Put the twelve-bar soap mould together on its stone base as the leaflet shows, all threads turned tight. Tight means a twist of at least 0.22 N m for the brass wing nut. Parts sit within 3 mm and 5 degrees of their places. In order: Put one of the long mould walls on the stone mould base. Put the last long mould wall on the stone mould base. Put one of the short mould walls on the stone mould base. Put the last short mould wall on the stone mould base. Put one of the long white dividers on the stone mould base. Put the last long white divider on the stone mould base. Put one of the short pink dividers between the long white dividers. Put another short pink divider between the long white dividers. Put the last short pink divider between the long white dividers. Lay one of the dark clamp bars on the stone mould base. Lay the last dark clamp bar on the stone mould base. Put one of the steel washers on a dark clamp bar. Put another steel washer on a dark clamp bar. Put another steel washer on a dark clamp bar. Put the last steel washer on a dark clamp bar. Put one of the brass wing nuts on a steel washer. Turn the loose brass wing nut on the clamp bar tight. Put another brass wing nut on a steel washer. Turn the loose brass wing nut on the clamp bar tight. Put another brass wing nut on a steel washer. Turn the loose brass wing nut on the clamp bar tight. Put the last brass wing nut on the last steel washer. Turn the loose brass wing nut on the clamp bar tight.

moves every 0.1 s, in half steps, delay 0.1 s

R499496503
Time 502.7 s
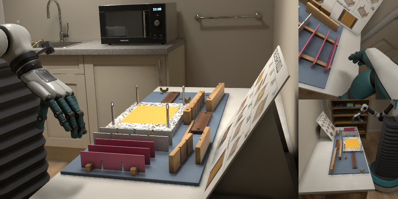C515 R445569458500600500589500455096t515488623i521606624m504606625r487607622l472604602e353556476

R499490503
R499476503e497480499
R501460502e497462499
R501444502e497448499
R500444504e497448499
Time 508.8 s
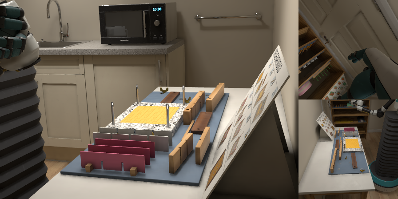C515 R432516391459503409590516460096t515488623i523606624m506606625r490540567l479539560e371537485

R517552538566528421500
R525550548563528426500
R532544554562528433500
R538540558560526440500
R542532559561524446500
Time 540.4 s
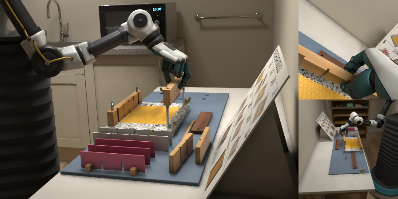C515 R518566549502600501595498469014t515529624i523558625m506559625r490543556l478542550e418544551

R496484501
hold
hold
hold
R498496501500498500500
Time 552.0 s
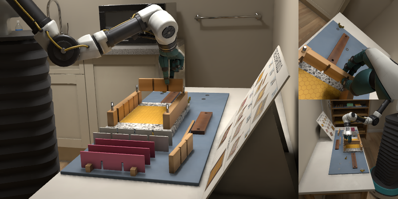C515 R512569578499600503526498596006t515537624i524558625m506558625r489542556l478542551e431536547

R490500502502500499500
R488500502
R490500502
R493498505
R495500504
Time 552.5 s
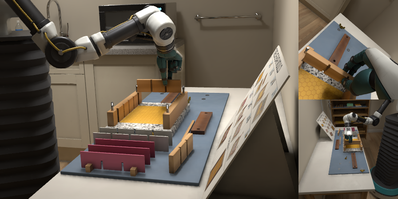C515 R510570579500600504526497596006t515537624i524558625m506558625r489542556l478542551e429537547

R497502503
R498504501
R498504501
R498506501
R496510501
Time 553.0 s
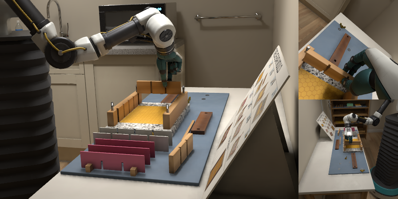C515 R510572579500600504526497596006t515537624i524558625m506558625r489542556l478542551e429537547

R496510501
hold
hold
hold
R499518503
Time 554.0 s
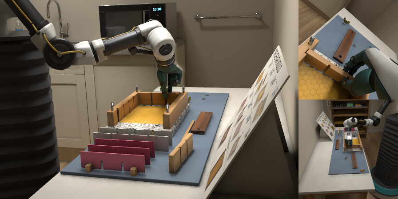C515 R510582579499600504526497596007t515536624i524558625m506558625r489542556l478542551e428538548

Rt500498500i500504500m499503500
Rt500496500i500505500m500505500
Rm500504500
Rt500497500i500501500m500502500r500500501l500500501
Rt500498500r500500503
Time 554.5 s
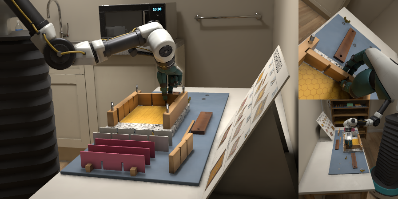C515 R510583579499600504526497596017t515532624i524564625m506564625r489542556l478542551e428538548

R497480499t500498500r500499503l501498505
R497452497500502500500i500501500r500498507l501499503
R499428481500510500500t500496500i500504500m500504500
R499420460500520500500r500500503l501498503
R501434437500528500500r500500502l501498503
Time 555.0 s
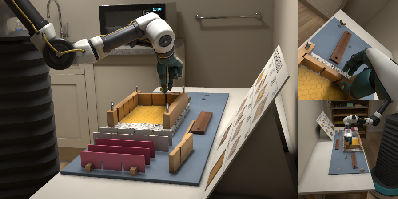C515 R510571575500600503533497594024t515528624i524566625m506567625r490540564l479540556e428538544

R503462424500534500500r500500502
R503486419498538501500l500500502
R503494419498538501500
R503496419500538500500
R502498418500540500500
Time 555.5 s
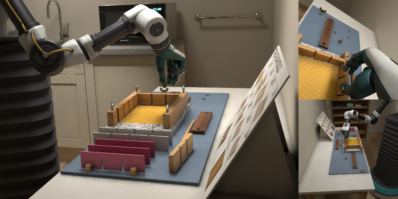C515 R511566555501600503560497580025t515527624i524567625m506567625r490540566l478538559e422539526

R502498416498540501500
R504496417498538501500
R504496417498538501500
R505496419498538501500
R502498418497540499500
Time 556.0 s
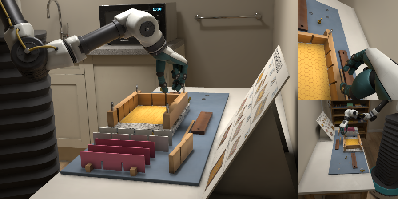C515 R513566534501600502584498555025t515527624i524567625m506567625r490540566l478538559e416535510

R502498418499540498500
R502496418500538500500
R504496417498538501500
R504496417498540501500
R504498417498540501500
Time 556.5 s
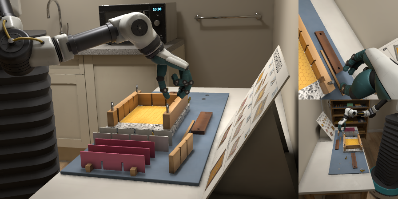C515 R514567512501600501597499524025t515527624i524567625m506567625r490540566l478538559e411529497

R505496419498538501500
R505498419498538501500
R504498417498538501500
R504498417500540500500
R504496417498540501500
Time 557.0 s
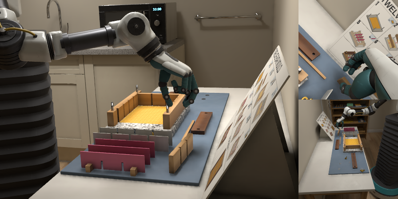C515 R515567491501600501600500490025t515527624i524567625m506567625r490540566l478538559e410523490

R503498419498538501500
R504508428498534501500
R504528438500530500500
R503548458500522500500
R499554481
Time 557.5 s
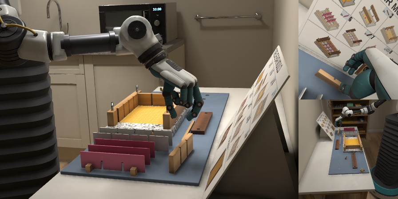C515 R516572474500600501593500463025t515527624i524567625m506567625r490540566l478538559e412523492

R499544496
hold
hold
R499496503
hold
R499500503t500503500i500497500m500497500
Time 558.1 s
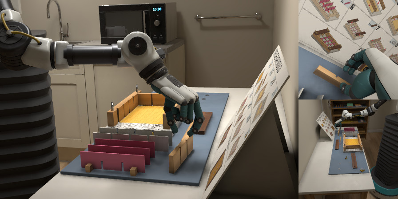C515 R516578473500600500593500462025t515527624i524567625m506567625r490540566l478538559e413526495

R496518501498500501500t501503500i500499500m500498500
R496540501i500498500m500497500
R496548501t501503499
R499544503t500503500i500497500m500496500
R499526503i500496500m500496500
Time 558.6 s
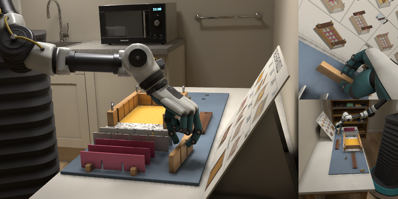C515 R516587473499600500593500462017t515531623i524564625m506563625r490540566l478538559e415529499

Rm500495500
Rt500502500i500496500m500495500
Rt500503500i500496500m500495500
Ri500496500m500495500
Rt500498500i500496500m500501499
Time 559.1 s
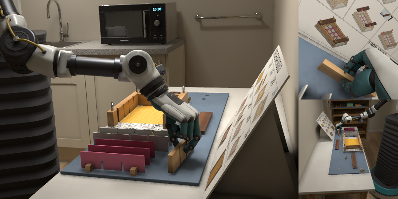C515 R516589473500600500593500462010t515533624i524558625m506557626r490540566l478538559e415529500

R498498501i500496500m500501499
Rt500504499i499500500m500497499
Rt501512498i499499499m500494499r500500498l501501499
R499488503t501516496i499496498m500492498r500500497l501501497
R497472503i499494498m500492497
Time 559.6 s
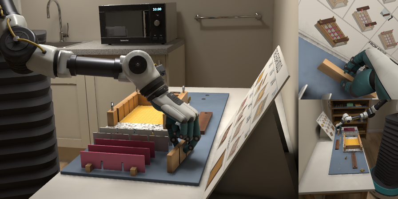C515 R516589473500600500593500462008t515534624i523557625m506557626r490540565l479539559e415529500

R499454503t501514496i499492498m499491496r500500497l501500497
R498438501r500500497
R498436501t501514495i499493497l500500498
R498444501r500500497l500500498
R499460503
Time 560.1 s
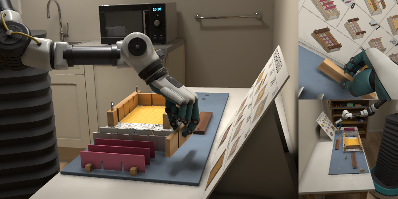C515 R516577473500600500593500462007t516534624i524556625m506556626r490540561l479539554e413526495

Ri499494498r500501497l500501498
R499492503
hold
Rr500501499l500501499
B499501500
B492505500
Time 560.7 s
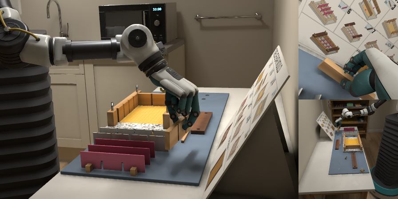C515 R516574473500600500593500462007t516534624i524557625m506556626r490542557l478541552e412524493

Rt500514496r500501499l500501499 B479512500
B467520499
B462524499
B462523499
B471517499
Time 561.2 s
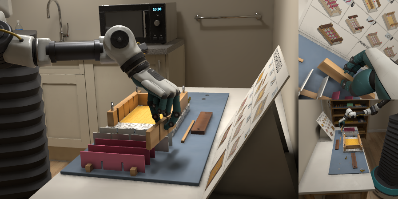C515 R498573478500600500593500462007t515534624i524557625m505556626r490543556l478542551e393524497

B485509500
hold
hold
hold
hold
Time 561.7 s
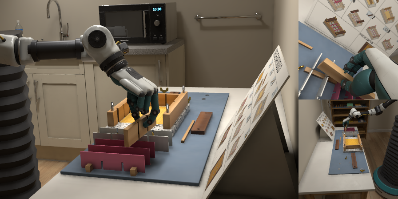C515 R494575479499600500592501462007t515534624i524557625m505556626r490543556l478542551e391524500

hold
hold
Rm500491495
hold
hold
